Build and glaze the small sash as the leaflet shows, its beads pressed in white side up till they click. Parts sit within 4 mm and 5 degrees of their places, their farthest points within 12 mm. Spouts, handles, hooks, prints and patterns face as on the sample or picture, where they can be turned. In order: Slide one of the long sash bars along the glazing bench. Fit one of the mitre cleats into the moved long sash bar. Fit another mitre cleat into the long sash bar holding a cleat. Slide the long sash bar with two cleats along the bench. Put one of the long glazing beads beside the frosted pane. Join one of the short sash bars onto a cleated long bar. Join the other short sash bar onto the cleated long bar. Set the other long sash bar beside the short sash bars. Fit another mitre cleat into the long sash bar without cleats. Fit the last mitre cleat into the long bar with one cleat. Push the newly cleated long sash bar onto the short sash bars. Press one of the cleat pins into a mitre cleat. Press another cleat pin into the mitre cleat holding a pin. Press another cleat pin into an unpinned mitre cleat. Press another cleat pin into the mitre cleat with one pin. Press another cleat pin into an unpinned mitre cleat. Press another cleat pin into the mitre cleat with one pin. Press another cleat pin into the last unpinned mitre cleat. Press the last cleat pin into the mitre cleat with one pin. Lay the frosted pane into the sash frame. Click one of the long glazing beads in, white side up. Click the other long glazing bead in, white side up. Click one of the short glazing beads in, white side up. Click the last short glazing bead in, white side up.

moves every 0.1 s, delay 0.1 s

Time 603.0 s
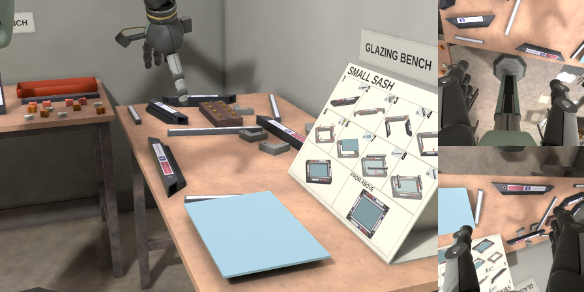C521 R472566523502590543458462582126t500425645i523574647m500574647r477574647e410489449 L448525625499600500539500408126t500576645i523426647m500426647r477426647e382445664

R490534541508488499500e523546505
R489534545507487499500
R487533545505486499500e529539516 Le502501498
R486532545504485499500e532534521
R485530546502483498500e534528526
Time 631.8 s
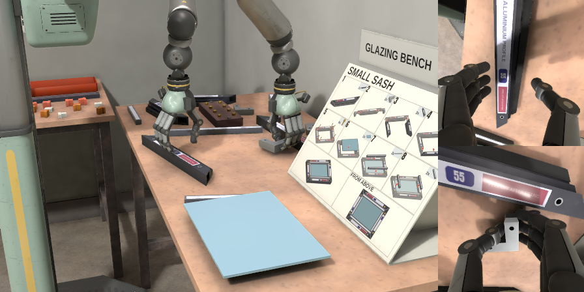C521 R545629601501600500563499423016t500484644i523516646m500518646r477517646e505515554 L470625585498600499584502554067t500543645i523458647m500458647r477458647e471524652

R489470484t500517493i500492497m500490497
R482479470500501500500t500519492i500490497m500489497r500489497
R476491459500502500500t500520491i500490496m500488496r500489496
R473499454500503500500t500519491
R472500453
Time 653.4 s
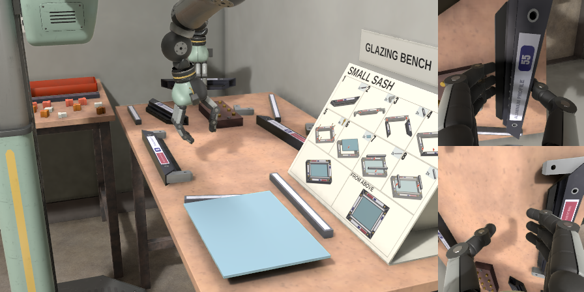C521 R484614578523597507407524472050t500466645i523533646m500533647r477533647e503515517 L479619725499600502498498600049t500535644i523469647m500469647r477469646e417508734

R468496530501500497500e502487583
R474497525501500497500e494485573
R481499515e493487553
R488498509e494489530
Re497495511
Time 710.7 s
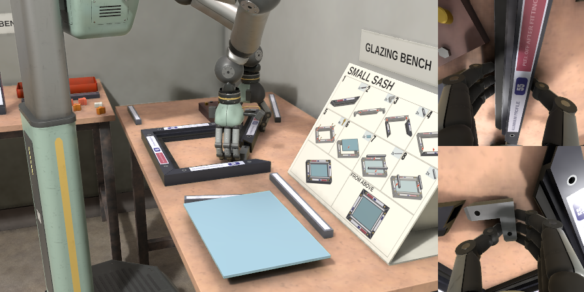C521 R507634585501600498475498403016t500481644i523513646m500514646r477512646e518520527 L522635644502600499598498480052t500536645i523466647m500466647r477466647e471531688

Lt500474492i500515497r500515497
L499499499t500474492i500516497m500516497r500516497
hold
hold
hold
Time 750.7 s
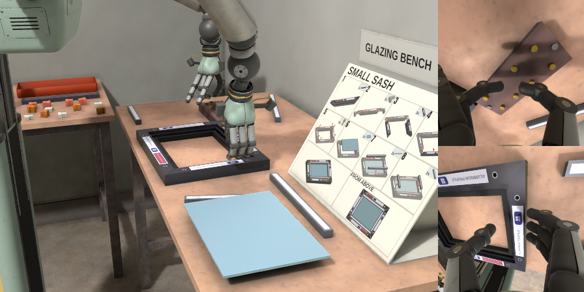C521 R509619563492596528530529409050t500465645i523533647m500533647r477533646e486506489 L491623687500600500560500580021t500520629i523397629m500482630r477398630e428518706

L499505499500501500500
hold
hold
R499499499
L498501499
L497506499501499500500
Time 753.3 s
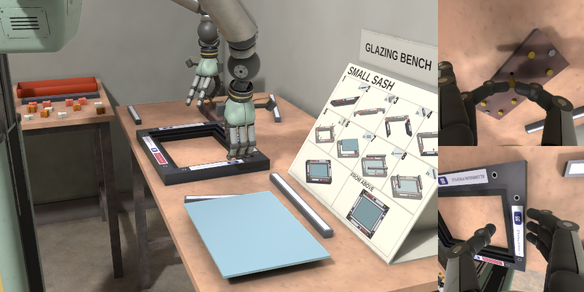C521 R509619563492596528530530409050t500465645i523533647m500533647r477533646e486506489 L490623688500600501560499580006t500514629i523407637m500491630r477407637e427517707

L499498476500495500500
L499498463500492500500t500492495i500502502m500512493r500507504
L499498455500491500500i500503502r500507504
L499498451500490500500r500507504e522502488
L499498451500490500500i500502501r500506503e524502486
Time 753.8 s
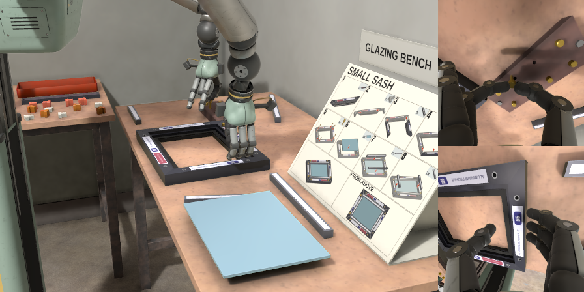C521 R509619563492596528530529409050t500465645i523533647m500533647r477533646e486506489 L490622673500600501551500586006t500514629i523410639m500491631r477416642e432519705

L499498453500491500500
L498499458499492500500i500502501
L499498465499493500500i500504502r500501501
L499498473500494500500
L499499483i500504502
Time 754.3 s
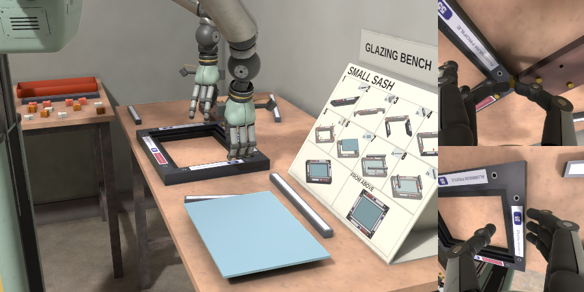C521 R509619563492596528530530409050t500465645i523533647m500533647r477533646e486506489 L490622649500600500536500593006t500514629i523413641m500491631r477421645e443521697

L499499491500498500500i500504502r500501500
L499499496
Li500504502
hold
hold
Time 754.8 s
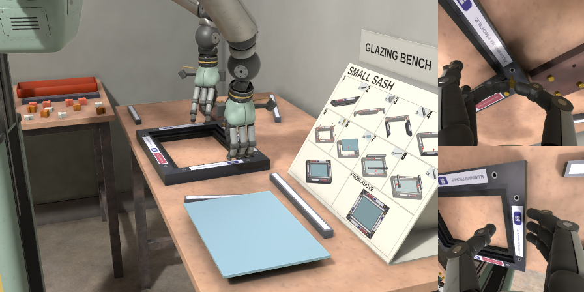C521 R509619563492596528530530409050t500465645i523533647m500533647r477533646e486506489 L489622644500600500532500595006t500514629i523420644m500491631r477423645e445522695

hold
L499499500
L498500500
L497502500
L496504501
L495504501
L495504501
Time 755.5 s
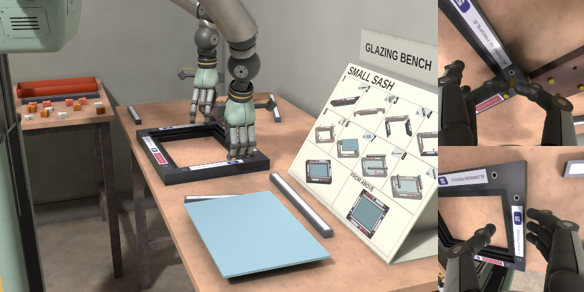C521 R509619563492596528530530409050t500465645i523533647m500533647r477533646e486506489 L489623645500600500532500595006t500514629i523421645m500491631r477422645e445522695

L497504500
L500503499
L501503499
L499503499
L498503499
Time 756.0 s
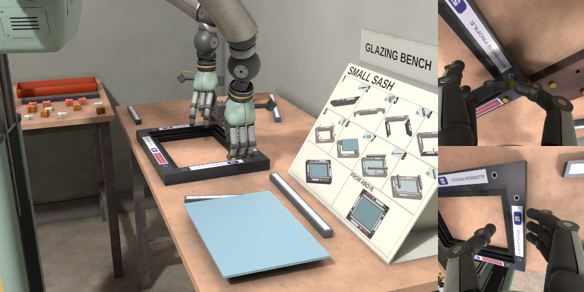C521 R509619563492596528530530409050t500465645i523533647m500533647r477533646e486506489 L488626645500600500532500595006t500514629i523421645m500491631r477422645e445524695

L499502499
L500501499
L499500499
hold
hold
Lt500494497i500501500m500509495
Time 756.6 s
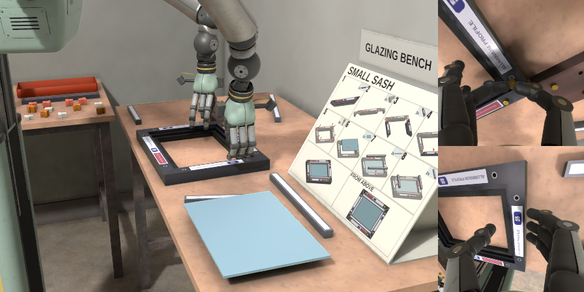C521 R509619563492596528530530409050t500465645i523533647m500533647r477533646e486506489 L488627645500600500532500595006t500514629i523421645m500491631r477422645e445524695

L499498499t500498499i500501500m500503499
Lt500501500i500499500m500499500
Li500499500
Lt500502500m500498500
Lt500503500i500493496m500495500r500492496
L499496500t500503500i500487492m500495500r500486492
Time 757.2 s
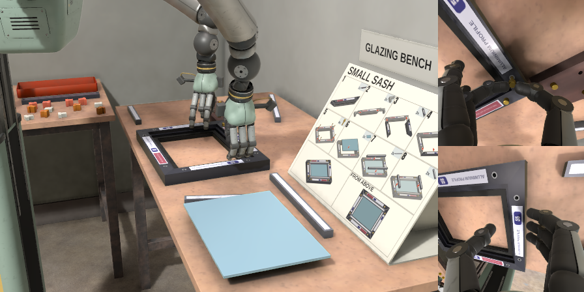C521 R509619563492596528530530409050t500465645i523533647m500533647r477533646e486506489 L488627645500600500532500595007t500515629i523420645m500490631r477422645e445524695

L500494500501500500500t500497500i500478485m500503500r500476485
L500495499t500494500
Lm500505500
Lt500495500m500505500
Lt500496500m500505500
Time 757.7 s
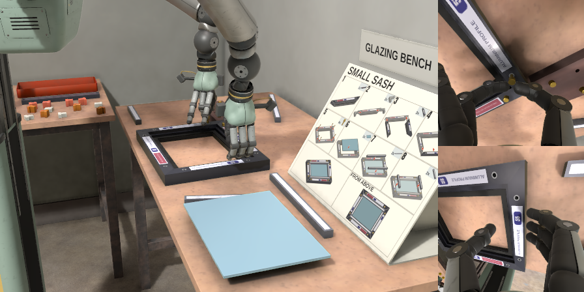C521 R509619563492596528530530409050t500465645i523533647m500533647r477533646e486506489 L488625645500600501532499595004t500512629i523398630m500491631r477399631e445524695

Lt500496500
L499500500t500496500
L499501500t500497497i500501500m500507496r500499499
L499502499t500498498i500504503m500505497r500503502
L498506499i500505504r500504503
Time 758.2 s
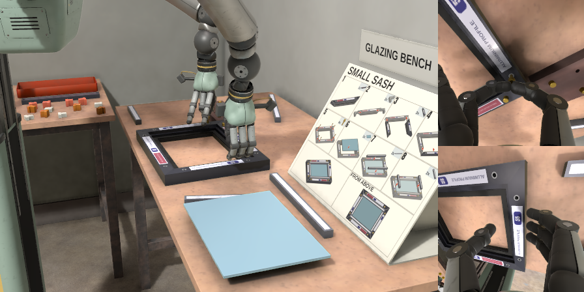C521 R509619563492596528530530409050t500465645i523533647m500533647r477533646e486506489 L488626645500600501532499595000t500508630i523398630m500494631r477399631e445524695

L498511500i500506504r500503502
L497518501t500496498i500505504m500508497
L497524501t500491495i500505504m500515491r500498498
L496524501t500487493i500505504m500522486r500499499
L496522502i500507504r500501500
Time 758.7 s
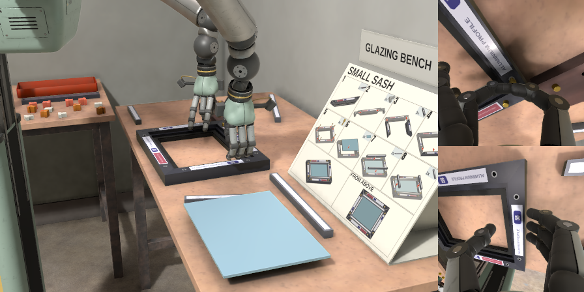C521 R508619563492596529530530409050t500465645i523533647m500533647r477533646e486506489 L489630645501600501532499595000t500508626i523406635m500496627r477408638e445526694

L498518504t500487494i500507504r500501500
L500518505500500501500i500507504m500522488
L498518507i500506504r500498499
L494518507i500506503
L491518505i500507503r500497498
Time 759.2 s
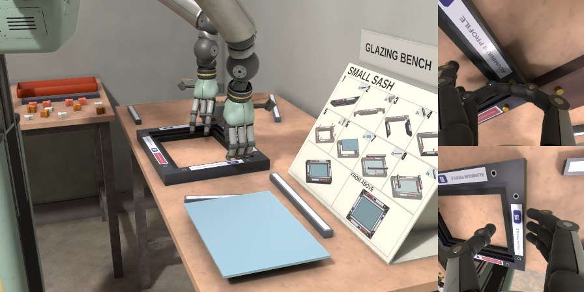C521 R508619562492595529530530409050t500465645i523533647m500533647r477533646e486506489 L489631645501600501532499595000t500507624i523415642m500495626r477414642e445527694

L489518502
L490518499
L492518497i500501501r500499499
L495518497
L498517498
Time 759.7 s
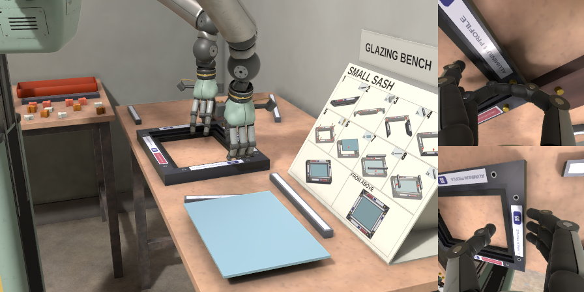C521 R509619563492596528530530409050t500465645i523533647m500533647r477533646e486506489 L489631645502600502532498595000t500508624i523422645m500496626r477413642e445527694

L497517501e503505496
L495515503m500521489
L496504502t500493499i500494497m500514495
L497492501t500504503i500485491m500499502r500489492
L498487501t500511503i500481489m500487503r500483487
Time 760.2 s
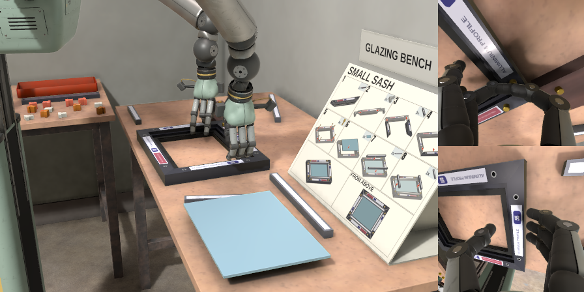C521 R509619562492595528530530409050t500465645i523533647m500533647r477533646e486506489 L489631645501600502532498595000t500508625i523421645m500496627r477416643e446526694

L498485500t500511502i500484489m500486502
L497488499i500488491m500489502
L498491498i500496496r500493494
Lr500494495
Li500497497r500494495
